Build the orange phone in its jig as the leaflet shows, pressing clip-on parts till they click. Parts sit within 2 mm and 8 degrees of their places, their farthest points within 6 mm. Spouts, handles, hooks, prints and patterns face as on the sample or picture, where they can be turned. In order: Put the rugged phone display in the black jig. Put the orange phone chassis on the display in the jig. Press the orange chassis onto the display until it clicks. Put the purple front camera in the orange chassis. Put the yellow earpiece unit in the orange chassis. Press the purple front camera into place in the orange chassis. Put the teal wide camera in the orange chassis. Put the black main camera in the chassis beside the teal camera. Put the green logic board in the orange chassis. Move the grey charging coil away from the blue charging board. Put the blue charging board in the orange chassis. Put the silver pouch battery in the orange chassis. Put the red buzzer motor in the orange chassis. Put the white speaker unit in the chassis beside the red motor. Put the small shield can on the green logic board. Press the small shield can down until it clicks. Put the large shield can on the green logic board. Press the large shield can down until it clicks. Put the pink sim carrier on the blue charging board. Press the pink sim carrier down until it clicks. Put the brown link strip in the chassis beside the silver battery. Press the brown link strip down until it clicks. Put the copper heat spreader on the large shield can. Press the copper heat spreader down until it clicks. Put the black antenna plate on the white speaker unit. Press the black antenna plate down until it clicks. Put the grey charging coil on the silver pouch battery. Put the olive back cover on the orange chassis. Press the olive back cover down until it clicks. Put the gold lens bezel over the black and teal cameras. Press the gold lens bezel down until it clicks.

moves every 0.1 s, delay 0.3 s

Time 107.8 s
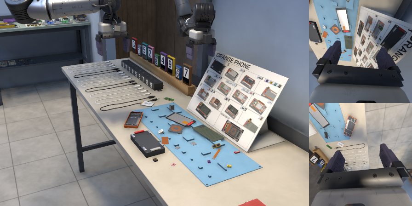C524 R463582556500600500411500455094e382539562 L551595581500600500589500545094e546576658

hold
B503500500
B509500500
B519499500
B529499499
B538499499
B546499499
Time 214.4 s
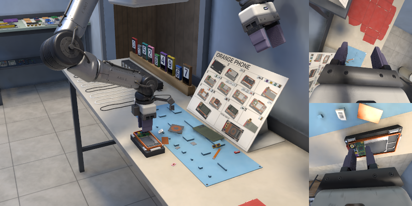C524 R497649528500600500529500404033e435564487 L577553459536583457423501437063e599522551

R546511528500530500500
R543511526500528500500
R536509521500523500500
R527506515500517500500
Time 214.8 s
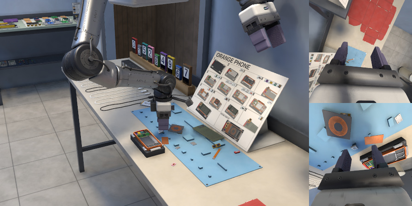C524 R515652537500600500492500400065e449577498 L578553459536583457423501437063e599522551

R516504508500510500500
R508502504500505499500
hold
hold
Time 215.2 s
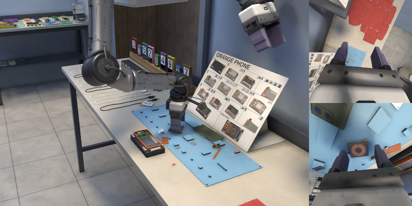C524 R527655544499600500466500406069e458584507 L578553459536583457423501437063e599522551

R500500500
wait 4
R498502501500500501500
R495505502501500501500
R492508503503500501500e498499499
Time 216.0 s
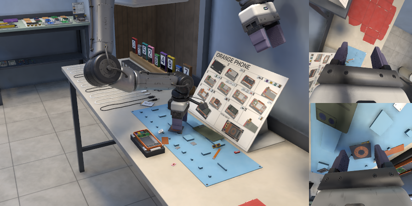C524 R528655544500600500465500406069e458584508 L578553459536583457423501437063e599522551

R491509502503501502500
R494508501502501501500
R497507502
R499505501
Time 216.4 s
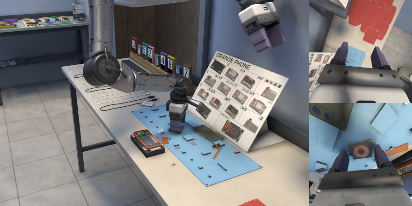C524 R525658545498600503464502407069e457584508 L578553459536583457423501437063e599522551

R500503500
hold
hold
R500500500500500500487
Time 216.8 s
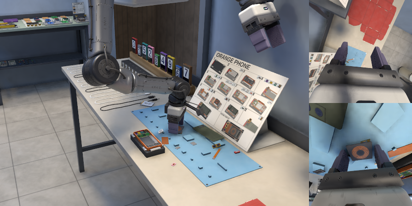C524 R524660546498600504464503407069e457585509 L578553459536583457423501437063e599522551

hold
hold
hold
hold
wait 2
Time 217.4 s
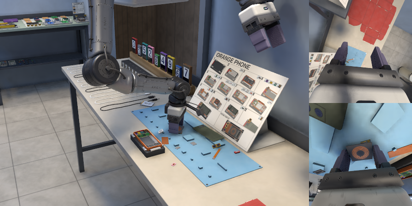C524 R524660546498600504464503407058e457585509 L578553459536583457423501437063e599522551

R500500500500500500497
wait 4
R500498500
R500496501500499500500
R499491505500496500500
R497487510499492500500
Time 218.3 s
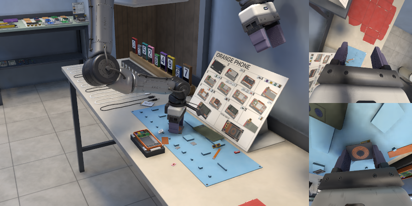C524 R524660546498600504464503407058e457585509 L578553459536583457423501437063e599522551

R495487518497486499500
R494491523497483498500
R496497519498487498500
R498503510499492499500
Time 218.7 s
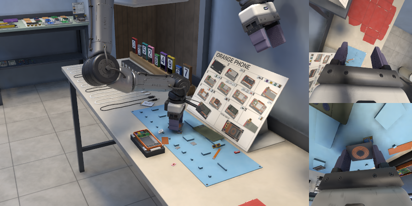C524 R523656548498600503472502404058e457584508 L578553459536583457423501437063e599522551

R499508504
R499510502
R499508501
R500504499
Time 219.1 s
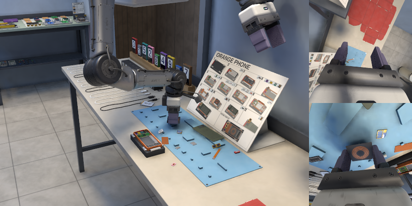C524 R522656555500600500489500401058e458585510 L578553459536583457423501437063e599522551

hold
R500501500
hold
R500500500
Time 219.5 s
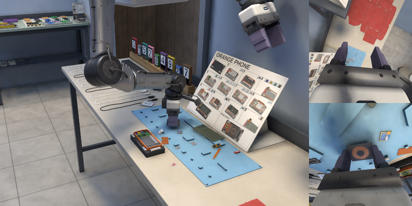C524 R522658555500600500489500401058e458586511 L578553459536583457423501437063e599522551

hold
hold
R500501500
R500502500
R499503500
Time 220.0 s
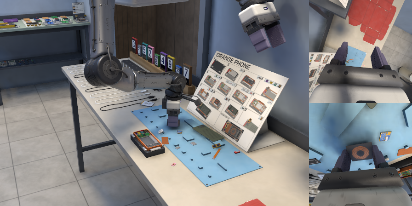C524 R522658555500600500489500401058e459586511 L578553459536583457423501437063e599522551

R499504500
hold
hold
hold
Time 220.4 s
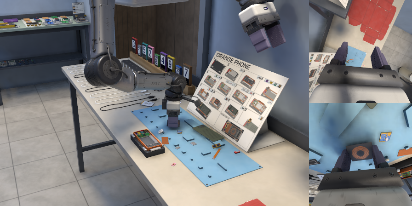C524 R522659555500600500489500401058e458586511 L578553459536583457423501437063e599522551

R500500500500500500504
hold
hold
hold
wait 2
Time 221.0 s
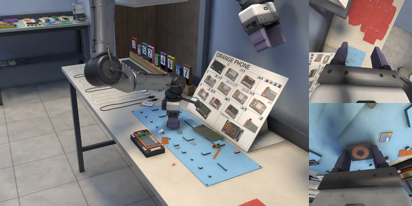C524 R522660555500600500489500401058e458586511 L578553459536583457423501437063e599522551

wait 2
R500499500
R500497500
R502493496
R504490490500502500470
R508490480500504500500e502493487
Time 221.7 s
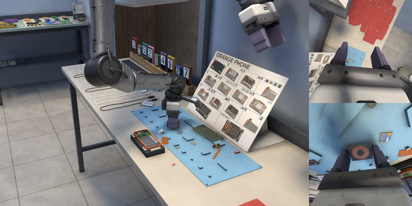C524 R522659555500600500489500401062e458586511 L578553459536583457423501437063e599522551

R511492472500506500500e503492484
R512496470500507500500
R509500474500506500500
R506503483500504500500
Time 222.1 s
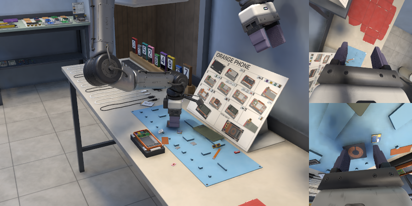C524 R525655546500600500482500402050e459583506 L578553459536583457423501437063e599522551

R504503492500502500500
hold
R500500500
hold
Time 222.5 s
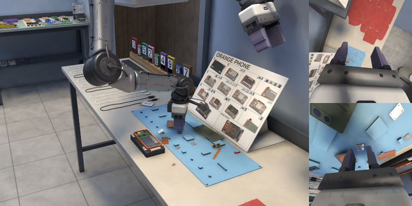C524 R527656540500600500477500403032e459582504 L578553459536583457423501437063e599522551

hold
R500500500
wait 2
R500502500
R501505500
R501508500
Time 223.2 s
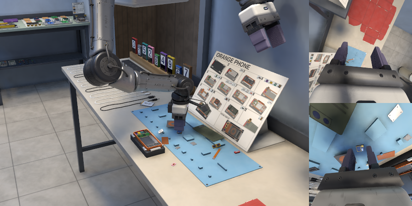C524 R527656540500600500477500403032e459582504 L578553459536583457423501437063e599522551

R501509500500499500500
R500509500
R500507500
R500505500
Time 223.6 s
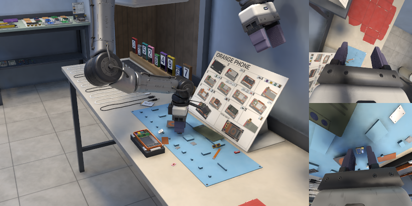C524 R527659540500600500478500402032e460583505 L578553459536583457423501437063e599522551

R500503500
R500502500
hold
hold
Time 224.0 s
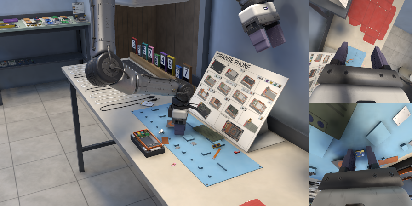C524 R527661540500600500478500402032e460583506 L578553459536583457423501437063e599522551

R500500500500500500486
hold
hold
hold
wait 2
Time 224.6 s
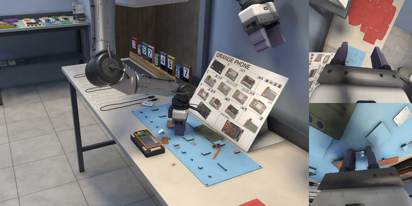C524 R527661540500600500478500402021e460583506 L578553459536583457423501437063e599522551

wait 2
R500498500
R500495500
R499489499500498500500
R498485496500493500500
R494482491500484500500
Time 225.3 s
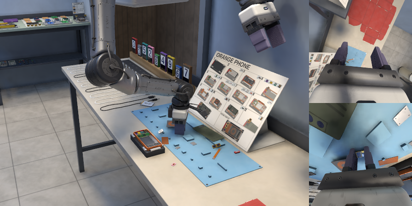C524 R527660540500600500478500402021e460583505 L578553459536583457423501437063e599522551

R491482487500476500500
R488484484500469501500e499479472
R487487482500466501500e500477471
R488491481500465500500e499478474
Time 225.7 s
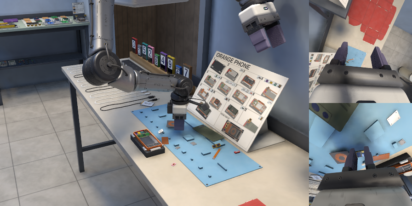C524 R524652536500600500505500400021e458579499 L578553459536583457423501437063e599522551

R487496482500465500500e499479477
R487498482500464500500
R488499482500464500500
R487500482500465500500
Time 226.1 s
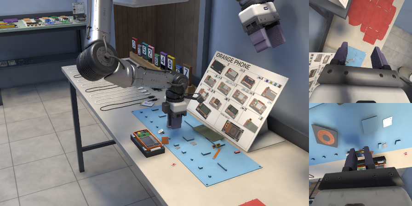C524 R519649528500600500555500416021e458569487 L578553459536583457423501437063e599522551

R487501482500465501500
R487500481500465501500
R488500481500465500500
R487500482500464500500
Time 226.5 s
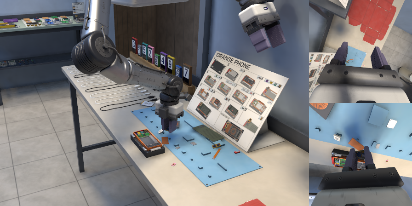C524 R514649521500600500586500449021e457561480 L578553459536583457423501437063e599522551

R487500482500464500500e504479486
R488500482500466500500
R489501483500468500500
R490503487500474501500
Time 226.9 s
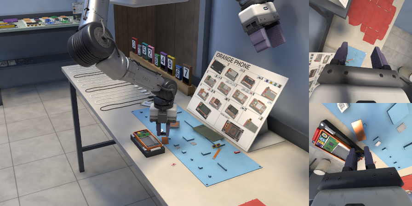C524 R508649514500600500600500500021e457553474 L578553459536583457423501437063e599522551

R493504490500480501500e499495497
R496505494500488500500e495502501
R498505497500494500500e494504502
R499505499
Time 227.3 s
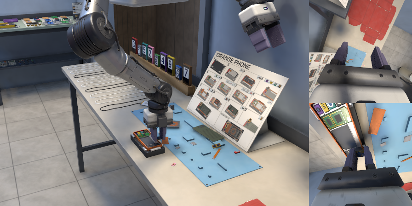C524 R504650508499600500593501538021e458547471 L578553459536583457423501437063e599522551

R500504500
hold
hold
hold
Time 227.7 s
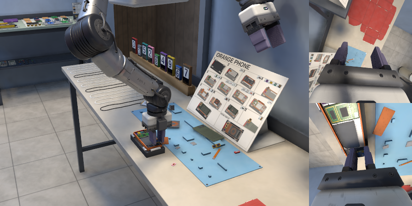C524 R503652507499600500590501543021e457549472 L578553459536583457423501437063e599522551

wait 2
R500501500
R500502500
R500503500
R500503500
R500503500
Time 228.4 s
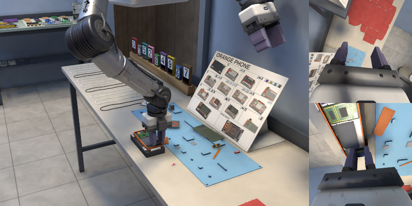C524 R503653507499600500590501543021e457549472 L578553459536583457423501437063e599522551

hold
hold
hold
hold
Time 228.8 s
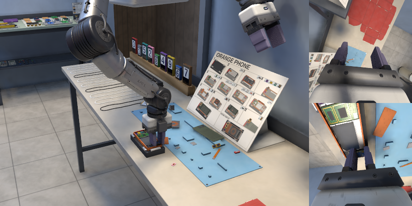C524 R503654507500600500590501543021e457550472 L578553459536583457423501437063e599522551

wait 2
R500500500498500500500
R500500499497500501500
hold
R500500500499500500510
R499500500500500500504
hold
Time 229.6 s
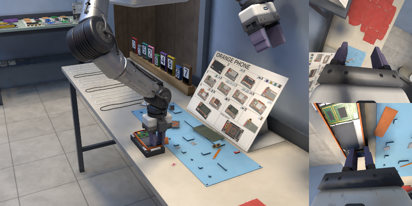C524 R503654507499600497590502543021e458550472 L578553459536583457423501437063e599522551

hold
hold
R500497500
R500494500501500500500
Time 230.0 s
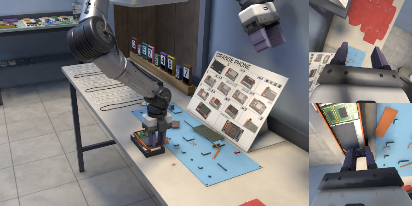C524 R503654507499600497590502543025e457550472 L578553459536583457423501437063e599522551

R500491500502500499500
R500489500502500499500
R500491500
R500495499
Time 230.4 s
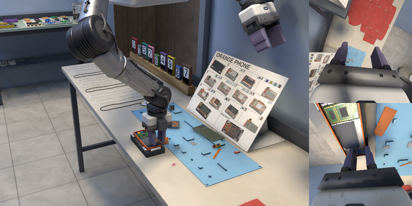C524 R503651507499600499590501543025e456549472 L578553459536583457423501437063e599522551

R500499500501500500500
R500500500
hold
hold
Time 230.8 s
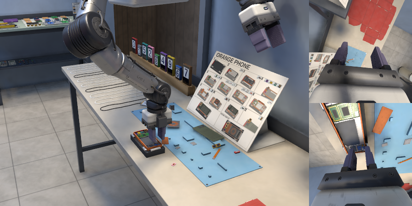C524 R503649507500600500590500543025e455547471 L578553459536583457423501437063e599522551

R500499505500501500500
R499499513500503500540
R497499530500507500540
R495498547500510500540
R494499560500513500540
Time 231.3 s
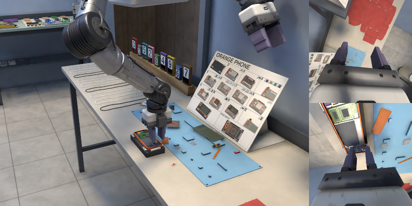C524 R503649510500600500592500540025e455548471 L578553459536583457423501437063e599522551

R494500565500514499535
R493500567500515499500
R493500567500515500500
R494500567500515500500
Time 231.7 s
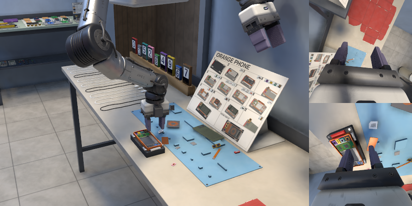C524 R501648532500600500597500524051e455560479 L578553459536583457423501437063e599522551

R494500567500515500500e507536542
R493501566500515500500
R493503566500515500500
R493506566500514500500
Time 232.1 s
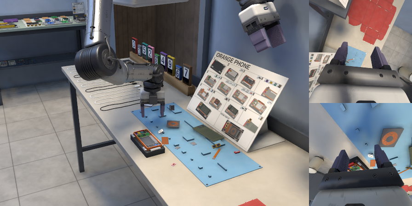C524 R499648561500600500600500502068e458576495 L578553459536583457423501437063e599522551

R493509566500514500500
R494511564500514500500
R494512560500514500500e500517556
R494510549500511500500
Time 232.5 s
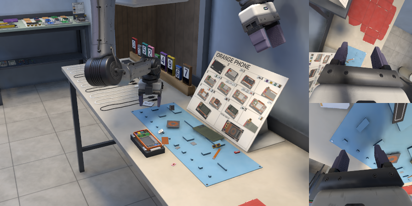C524 R497651593500600500598500478068e459589519 L578553459536583457423501437063e599522551

R496507537501508500500
R498504522501505500500
R499502510
hold
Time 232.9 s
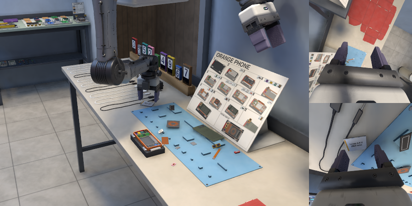C524 R496655612500600500593500463068e459595539 L578553459536583457423501437063e599522551

R500500500500500500500
hold
hold
hold
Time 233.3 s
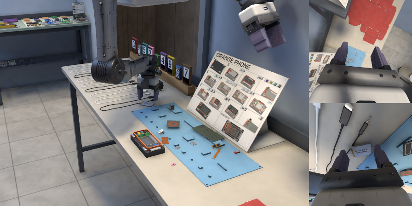C524 R495655613500600500593500462068e459595542 L578553459536583457423501437063e599522551

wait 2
R500502500501500500500
R500505500502500501500
R500508499503500501500
R500509499504500501500
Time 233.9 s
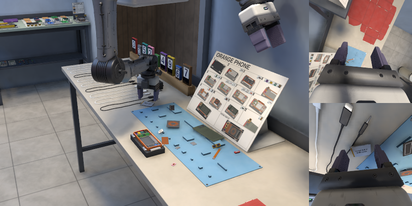C524 R496656614500600501593500462068e459595542 L578553459536583457423501437063e599522551

R499509500503500501500
R500507500
R500505501
R500503501
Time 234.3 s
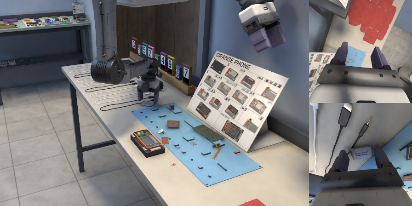C524 R495659613498600505593503463068e459595541 L578553459536583457423501437063e599522551

hold
hold
R500500500500500500487
hold
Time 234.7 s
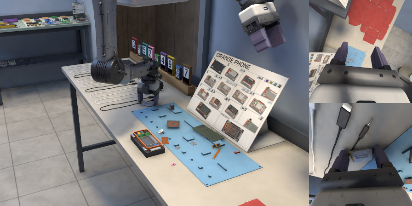C524 R495661614498600505593504463068e459595541 L578553459536583457423501437063e599522551

hold
hold
hold
hold
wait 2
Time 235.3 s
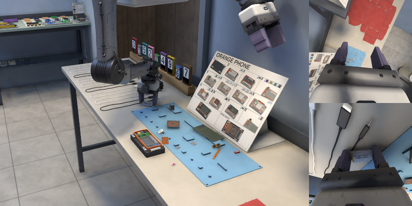C524 R495661614498600505593504463057e459595541 L578553459536583457423501437063e599522551

R500498500
R500495500
R500489500
R500484499
R500482495500501500500
R500481488500503500500
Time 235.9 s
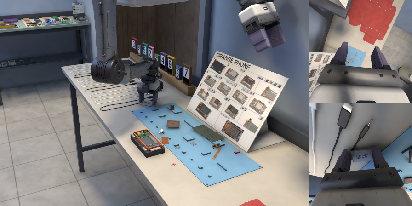C524 R495659614498600505593504463057e458595541 L578553459536583457423501437063e599522551

R501483473500506500500e494496475
R502487457499509500500
R503492444499511500500
R503496440499513500500
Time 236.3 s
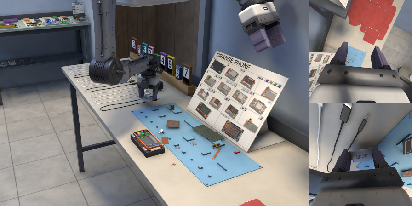C524 R495651608499600506591504458057e456594535 L578554459536583457423501437063e599522551

R502498438499514500500
R503500439499513500500
R503500438498513500500
R503500439498513500500
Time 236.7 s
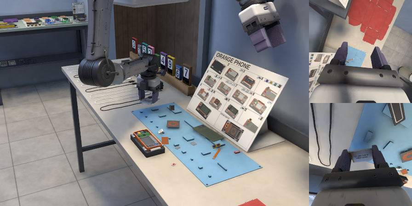C524 R496648583499600505582503442057e447588517 L578553459536583457423501437063e599522551

R503500439499513500500e484476467
R503501439499514500500e486475469
R503500438499514500500
R502500439499513500500
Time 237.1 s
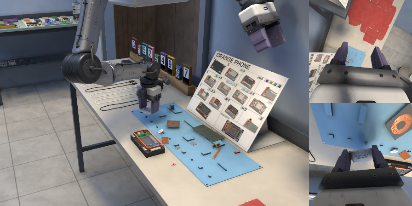C524 R496648557500600503569502428057e439578503 L578553459536583457423501437063e599522551

R502501441498512500500
R503502445498512500500
R503503455499510500500
R501505466499507500500
